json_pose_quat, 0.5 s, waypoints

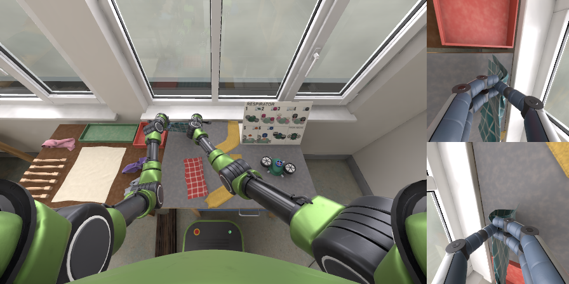R 740 97 895, 47 -1 -88, -88 0 -47, 0, tips 0 -10 143, 12 0 145, -12 -2 145. L 744 302 896, 47 -2 -88, 88 -5 47, 0, tips 0 4 144, 12 -8 146, -12 -5 146. Base. Head 0 57. Camera 105 2 1682, 54 0 -84, 0 -100 0
{"right": {"position": [0.740, 0.097, 0.895], "rotation": [0.168, -0.685, 0.688, -0.173], "gripper": 0.000, "thumb": [0.000, -0.010, 0.143], "index": [0.012, 0.000, 0.145], "middle": [-0.012, -0.002, 0.145]}, "left": {"position": [0.744, 0.302, 0.896], "rotation": [0.175, 0.703, 0.668, 0.171], "gripper": 0.000, "thumb": [0.000, 0.004, 0.144], "index": [0.012, -0.008, 0.146], "middle": [-0.012, -0.005, 0.146]}, "base": [0.000, 0.000, 0.000], "head": [0.002, 0.999]}

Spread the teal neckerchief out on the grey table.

{"right": {"position": [0.720, 0.095, 0.871], "rotation": [0.170, -0.684, 0.689, -0.170], "thumb": [0.000, 0.006, 0.135], "index": [0.012, -0.012, 0.138], "middle": [-0.012, -0.015, 0.137]}, "left": {"position": [0.721, 0.303, 0.871], "rotation": [0.174, 0.700, 0.673, 0.165], "thumb": [0.000, -0.016, 0.133], "index": [0.012, 0.009, 0.138], "middle": [-0.012, 0.011, 0.138]}}
